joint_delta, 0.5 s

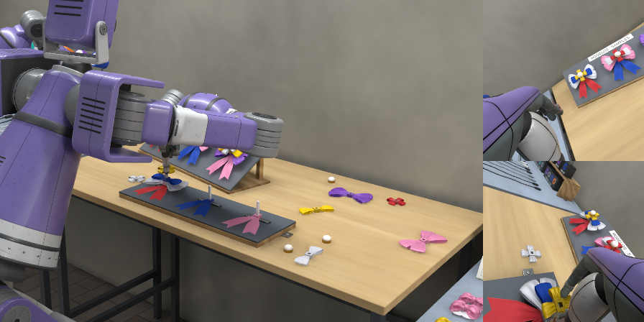R joints 107 32 -86 127 49 -70 54, 425 37 83, 0 0 -100, 72 69 0, 14, tips 15 26 125, 15 65 125, 7 44 72, -10 40 64. L joints 27 72 43 129 80 -99 26, 388 381 249, 0 0 -100, -100 0 0, 96, tips 15 12 123, 21 -106 124, 4 -106 125, -13 -107 122. Torso joints 368. Base. Camera -835 -1191 690, 75 58 -32, 62 -79 3

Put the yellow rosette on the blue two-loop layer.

R493500496497491504499497t500501500i500498500m500500500r500500500
